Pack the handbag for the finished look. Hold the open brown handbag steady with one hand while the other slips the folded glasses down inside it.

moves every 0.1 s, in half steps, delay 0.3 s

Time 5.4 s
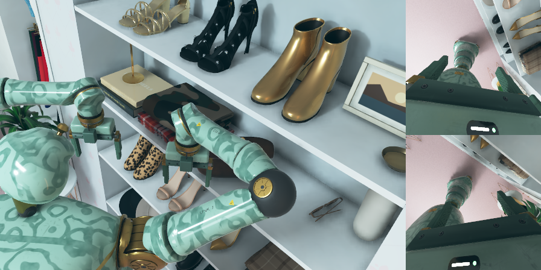C539 R501688426501600503600499491104e543631367 L435687450502600503600498494110e363635438

R597526504524538485500 L548516524532530474500
R606526502526538484497 L548516524532530474497
R611524498527538483500 L550516523532530474500
R612522495528534485497 L551516525532530474497
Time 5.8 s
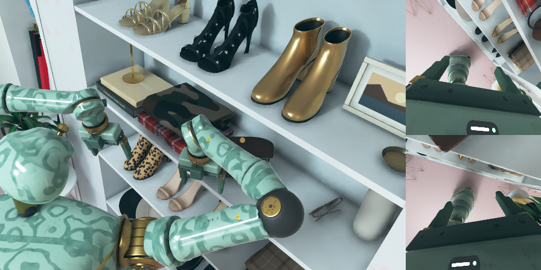C539 R515693428511598516593496464098e547637359 L445691455520596521595486473104e362639440

R611522493528532485500 L556516527531530472500
R611520489530530484497 L563520528531530472497
R612520486530528484500 L572524529532530474500
R612520484533528485497 L578526526532530474497
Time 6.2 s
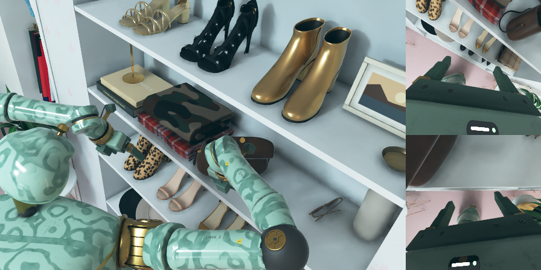C539 R538699428525592531580498440092e547644344 L456695461543583535583479448098e360646444

R613520482534526487500 L579524528534530473500
R610520481534524487497e489542457 L572522527534530473497
R607520480534524487500e493550461 L565520523534530473500
R606520478532522488497e496554467 L562518520532530474497
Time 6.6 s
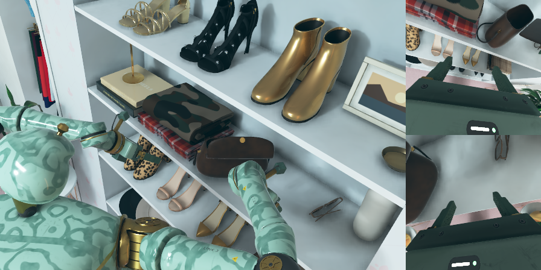C539 R562704426541580545566508425086e543648332 L472700467566564540564480426092e363657448

R597518478530520489500 L558516517530530475500
R582516478526518490497 L553516515529528476497
R556512483519512494500 L541514512524520480500
R533506490511506495497 L528510509516514486497
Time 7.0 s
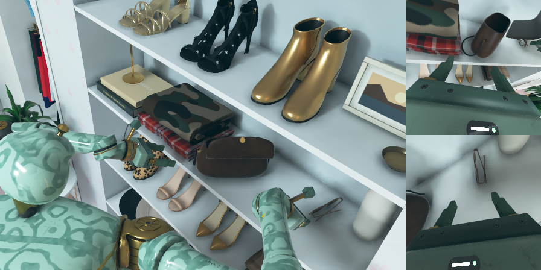C539 R582707423553566554556521420080e542659323 L485704471582544537545488412086e368673450

R515500495504504498500 L516504506509508491500e511532495
R505498498502502499497 L505502502505502496497e503520497
Le499512498
R501500497500500500497 L498500501500500500497
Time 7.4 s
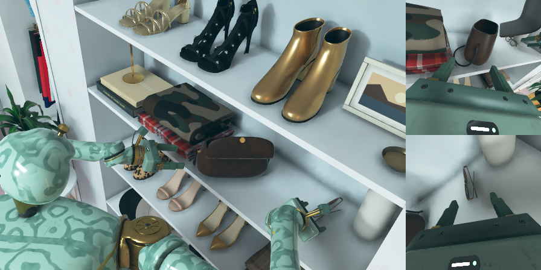C539 R595710421561555558549531419074e542666321 L495707474593525527528499404080e372685450

hold
R499498498500500500497 L500500500500500500497
hold
L500498500500500500497
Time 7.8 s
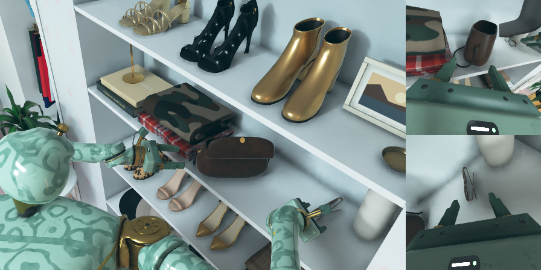C539 R596710421561555558549531419068e542667321 L495707474593524527528500404074e373688449

hold
L499500498500500500497
L499500498
L498498501500500500497
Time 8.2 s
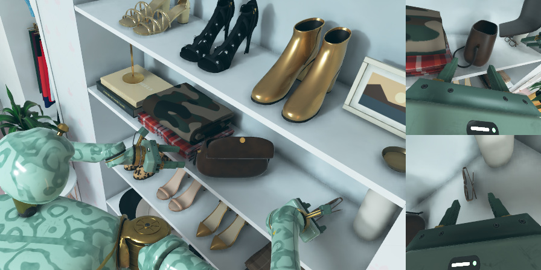C539 R596710420561555558549531419065e542667320 L496707474593524527528500404068e373688449

hold
L500500500500500500497
hold
L499500498500500500497
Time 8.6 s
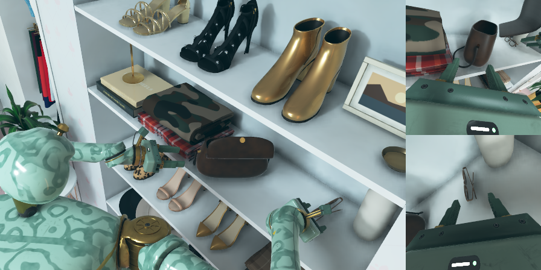C539 R596710420561555558549531419065e542667320 L495707474593524527528500404062e373687449

hold
L497498499500500500497
L500498500
L500500500500500500497
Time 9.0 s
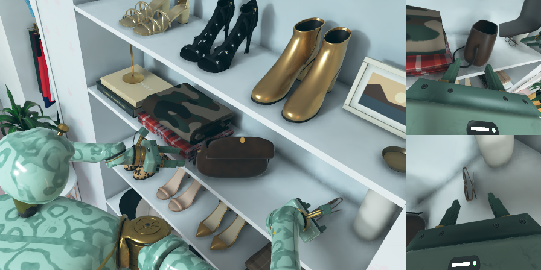C539 R596710420561555558549531419065e542667320 L496707474593524527528500404056e373688449

R500500500
R501500506 L504500500500500500497
R504502518 L516502501
R512510527 L532504503e532510492
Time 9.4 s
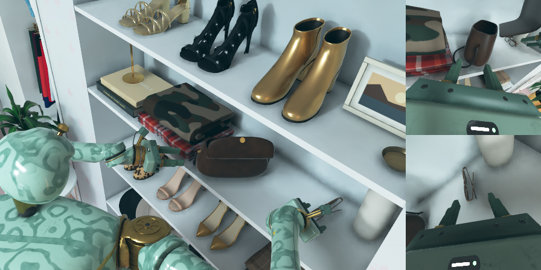C539 R596710420561555558549531419065e542667320 L496707474593524527528500404050e373687449

R523518536499498498500 L544508504e545510488
R528522533 L545510508e549502487
R527524525 L539508509e544496486
R518522516 L527506505e533496490
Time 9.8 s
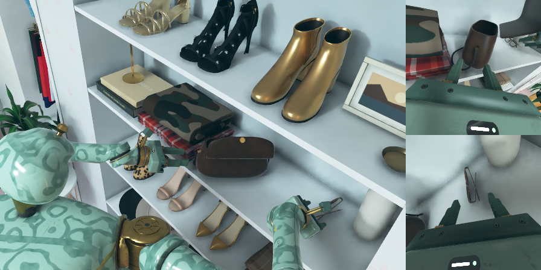C539 R598712425561555558549531419065e544667324 L500708475593524527528500404047e377688448

R511516510500498500500 L520502504e524498491
R507512506 L512502503
hold
hold
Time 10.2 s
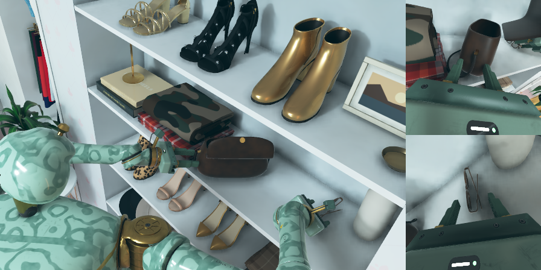C539 R603717430561554558550531419065e549670330 L508710476593524527528500404047e386688446

hold
R499498498500500500497 L500500500500500500497
hold
R500500500500500500497 L498500501500500500497
hold
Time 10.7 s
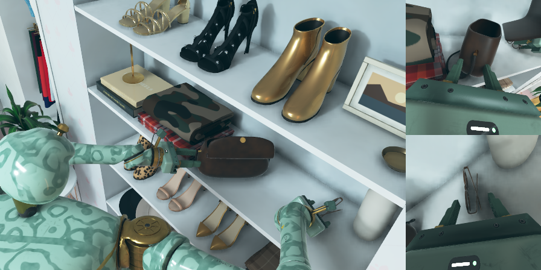C539 R603718431560555558551531419065e550671331 L509710477593524527528500404047e388688445

R498498501500500500497 L500498500500500500497
hold
R499500498500500500497 L499498498500500500497
hold
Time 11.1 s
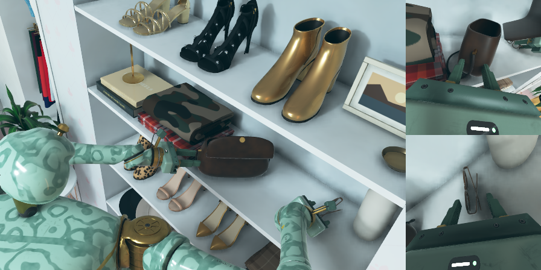C539 R604718431560555558551531419056e550671331 L509710477593524527528500404038e388688445

R499498498500500500497 L498500501500500500497
hold
R500498500500500500497 L500500500500500500497
L500498500
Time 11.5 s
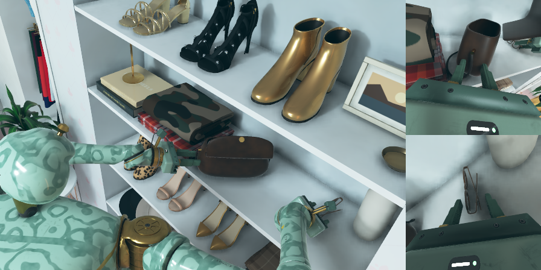C539 R603718431560555558551531419050e549671331 L509710477593524527528500404032e388687445

R500500500500500500497 L500498500500500500497
hold
R497498499500500500497 L499500498500500500497
hold
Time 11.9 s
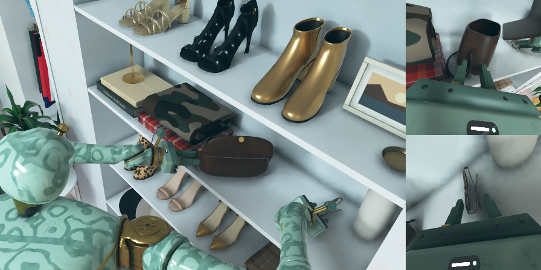C539 R604718431560555558551531419044e549671331 L509710477593524527528500404026e389687445

R500500500499500498497 L499498498500500500497
R500500500
R500500500500500500497 L500498500500500500497
hold
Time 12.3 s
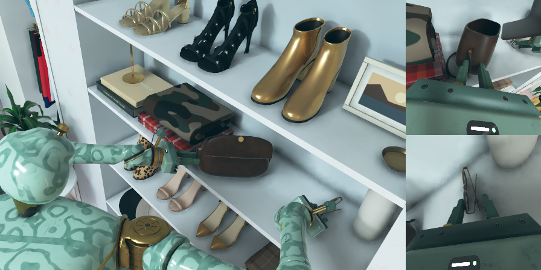C539 R603718431560555558551530419040e549671331 L509710477593524527528500404020e389687445

L500500500500500500497
hold
L499500498500500500497
hold
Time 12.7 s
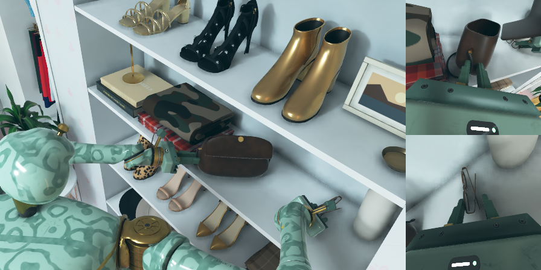C539 R603718431560555558551530419040e549671331 L509710477593524527528500404017e389687445

L500498500500500500497
hold
L500500500500500500497
hold
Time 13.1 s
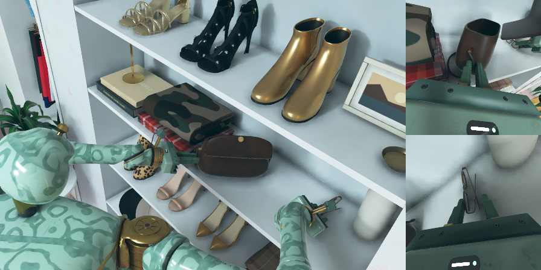C539 R603718431560555558551530419040e549671331 L509710477593524527528500404006e389687445

hold
hold
R500492500 L493496494
R498482501 L488492488500498500507
R492470501e497494499 L483486486
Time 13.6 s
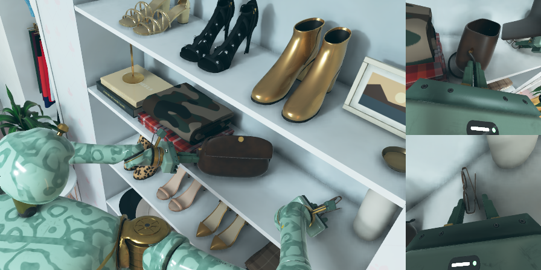C539 R603718431560555558551530419040e549671331 L509710477593524527528500404005e389687445

R486464502498502501500e498490501 L479478483
R478466505494502501500e501484506 L480472480
R473468508491502500500e502484505 L480468480
R473472508490504498500 L475476479
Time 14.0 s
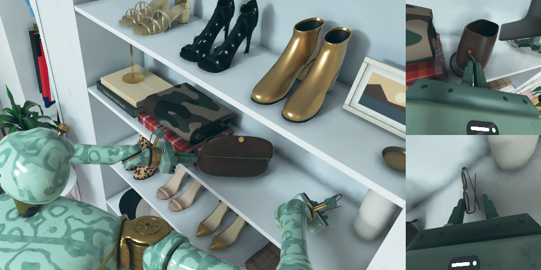C539 R603715431560555558551530419040e549670331 L507709475593525528529500404005e385689446

R474474505493504499500 L468486473502502499500
R478482505496502500500 L465494472
R486486504497502499500 L465498472
R492492501 L470500472
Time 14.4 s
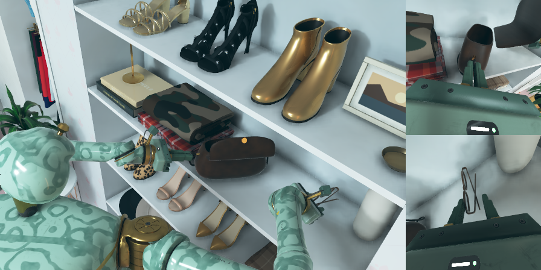C539 R598708432562558553549525416040e550666332 L503703471593525528529500404005e380687448

L473498475
L478498481
L483498486
hold
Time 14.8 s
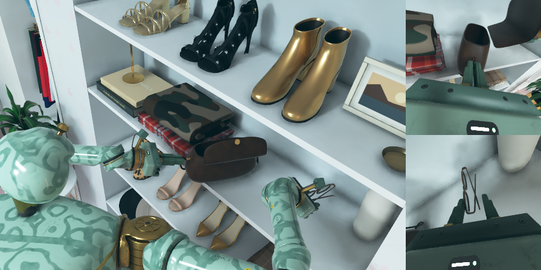C539 R595705433563559551548523415040e550665334 L496703465593524527528500404005e372690449

L497498497
hold
hold
hold
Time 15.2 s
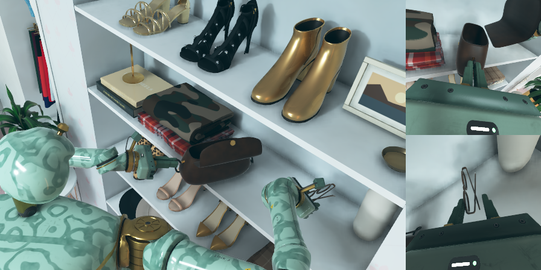C539 R595705433563559551548523415040e550665334 L492703462593524527528500404005e369691449

hold
L497498497
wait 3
L499498498500500500540
L499498498500500500540
L497498499500500500540
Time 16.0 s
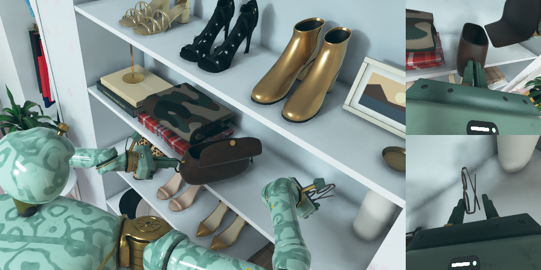C539 R595705433563559551548523415040e550665333 L492703462593524527528500404005e369691449

L498500501500500500540
L500500500500500500540
L500500500500500500530
hold
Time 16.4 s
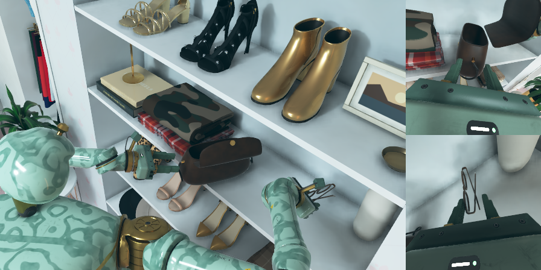C539 R595705433563559551548523415040e550665333 L492702462593524527528500404065e369691449

hold
R494492501497500499500 L505500502
R483482501 L518502505499498498500
R473472503495502498500 L535506510500498496500
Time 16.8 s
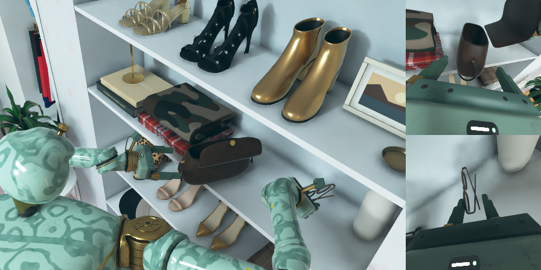C539 R595705433563559551548523415040e550665333 L492702462593524527528500404110e369690449

R463462506490504498500 L553510515
R451452509488506499500 L557510518501498497500
R441444511489506496500 L551510516501498497500
R435440512489506494500e510480537 L539510513
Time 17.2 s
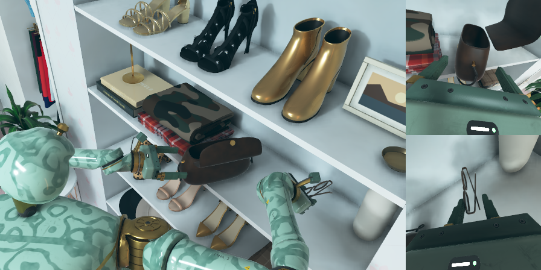C539 R591701433564560548547519414040e550663334 L498704464593523528529500404110e373692448

R432438511489506494500e511482543 L524506509501500497500
R431438512491504495500e507474545 L511504506501500497497
R431438512495502494500e498456543
R429436513497502493500e498456543 L500498500500500500497
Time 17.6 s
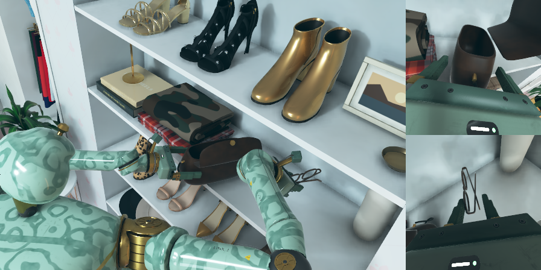C539 R580690435567561541544511411040e551658340 L507706467593522529529500404110e384693446

R430436510501502493500e494460545
R430438510506502493500e489454538 L500500500500500500497
R431438512507502490500e479442536
R430438514508502490500 L499498498500500500497
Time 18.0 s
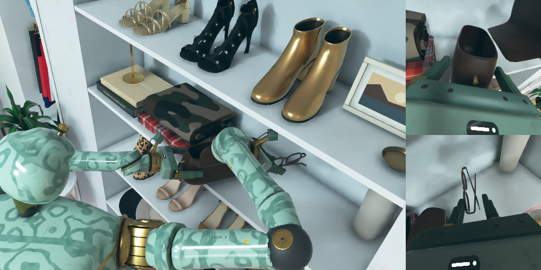C539 R563675437572560536542505409040e552650350 L509706467594520528529500404104e386694445

R429440522511502491500 L497498499
R428442531510502493500 L497498499500500500497
R430448539508500499500
R429458546506500504500e459450558 L500500500500500500497
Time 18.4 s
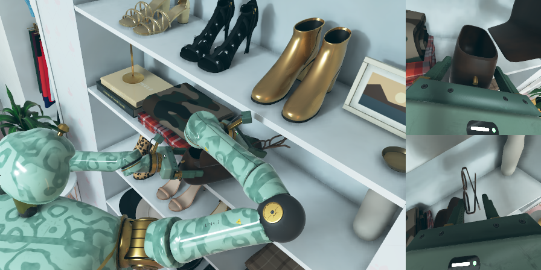C539 R549662439577552537540507409040e547638358 L509706467594520528529500404098e386694445

R427472553506498508500
R429490561504496514500 L500500500500500500497
R432508564500494520500
R438530561496492524500 L499498498500500500497
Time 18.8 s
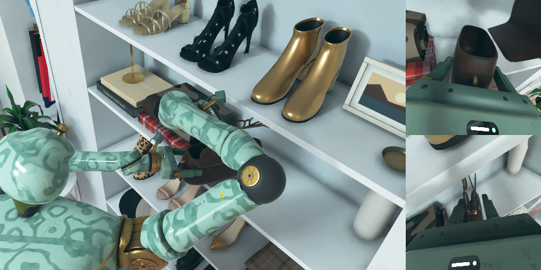C539 R533653448577550539539511408040e537624369 L509706468594520529529500404092e386694445

R446552555489492529500
R458570548483496530500e504528571
R470582540478500528500e506534570
R481586531475504522500e502532563
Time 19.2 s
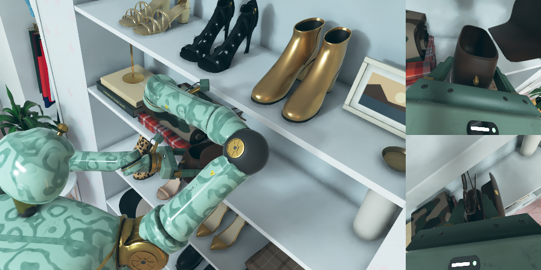C539 R519656461567562540540515410040e531620384 L509706468594520529529500404089e386694445

R489584520475504518500e501530555
R496574511477504513500e500528544
R500560504479502507500
R501548502485500505500
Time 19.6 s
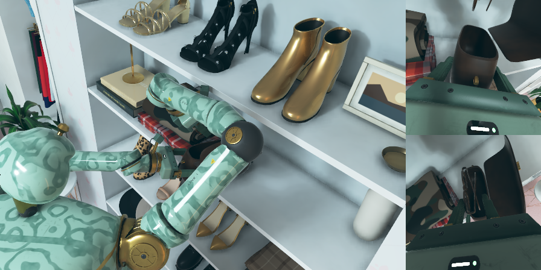C539 R513674469555579527536506407040e531626399 L509706468594521529529500404089e386694445

R500536500490498502500
R502522499494498501500
hold
R499500498
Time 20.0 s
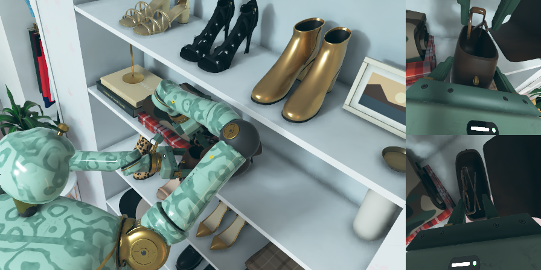C539 R513687470551585514535495407040e530631406 L509706468594521529529500404089e386694445

hold
hold
R500504496500500504500
R501512493497500508500
R501518493495502509500
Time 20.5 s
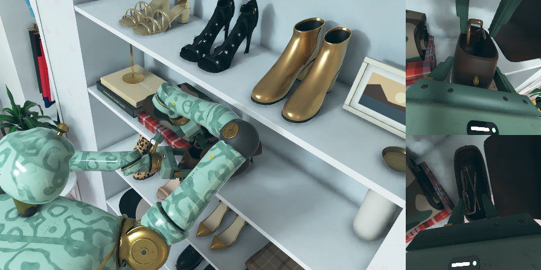C539 R514688470551585513536493407040e530632408 L509706468594521529529500404089e386694445

R501522493496502511500
R499522494498502510500
R498518495498500510500
R498514496497500508500
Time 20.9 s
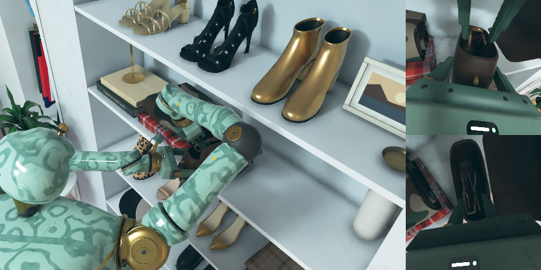C539 R514692469546588510536492407040e532633407 L509706468594521529529500404089e386694445

R499512498498500505508
hold
hold
hold
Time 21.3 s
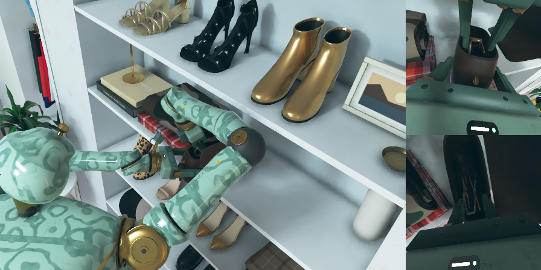C539 R514696468540591508536493407040e535637407 L509706468594521529529500404089e386694445

hold
hold
R498488501501500497500e498498501
R496474500503500492500e492490501
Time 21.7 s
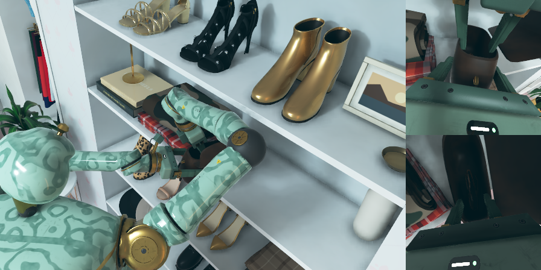C539 R514696468539592508536493407048e535637407 L509706468594521529529500404089e386694445

R483460492506498489500
R469450485507496486500
R452442476508494483500
R438438471510494482532 L503498501
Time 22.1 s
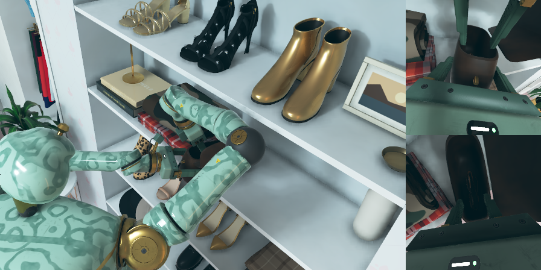C539 R513693468543590510536493407048e535636407 L509706468594521529529500404089e386694445

R429440469510494482500e454460501 L511498504
R428448473509494485540e457472511 L520498504
R441462485508496488529e464488518 L523498507
R457476493505496491504e480508529 L519498507500498500521
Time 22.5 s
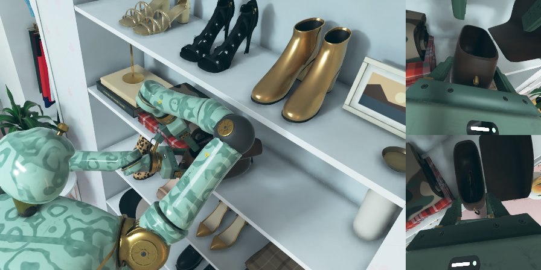C539 R502680463553583518539495408079e527627405 L510706468594521529529500404089e386694445

R477488497e496516524 L511498504
R491496500502500499500e501508513 L505500502500500500500
hold
hold
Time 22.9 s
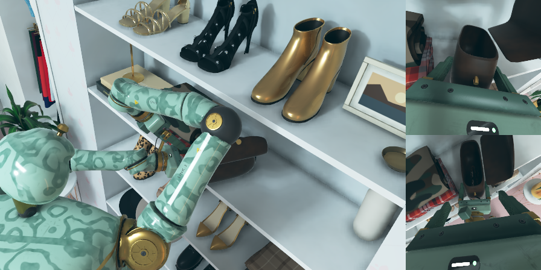C539 R491673460559577524542496409110e520624409 L514706469593521529530500404107e391692443

hold
hold
hold
L499498498
L497498497
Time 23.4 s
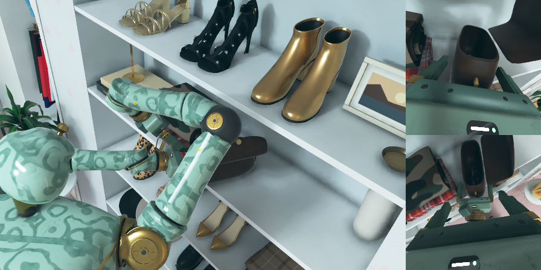C539 R490673460559577525542497409110e520625411 L514706470594521529529500404110e392692443

L492496497
L475494494
L457490487
L432484481
L416480475e417514520
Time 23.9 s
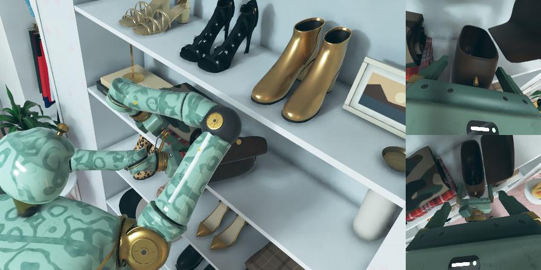C539 R490673460559577524542497409110e520625411 L514706469594521529529500404110e391692443

L418480474e418522513
L427484476e433524507
L446488483e449516504
L464492488e465508501
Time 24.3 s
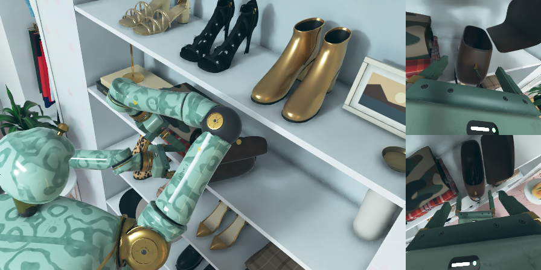C539 R490673460559577524542497409110e520625411 L500703465593521529530500405110e377694447

L484494494
L495498498
hold
hold
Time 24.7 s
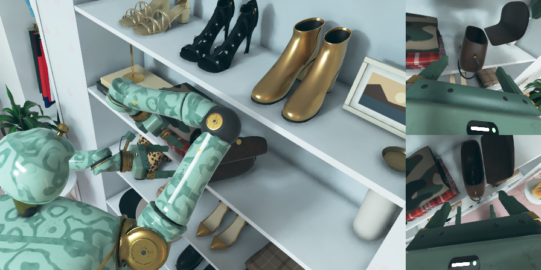C539 R490673460559577524542497409110e520625411 L488701461593521529530500404110e365698448

hold
hold
hold
hold
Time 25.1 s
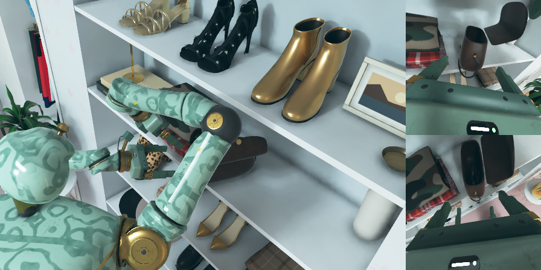C539 R490673460559577524542497409110e520625411 L487700461594521529529500404110e364698448

hold
hold
hold
hold
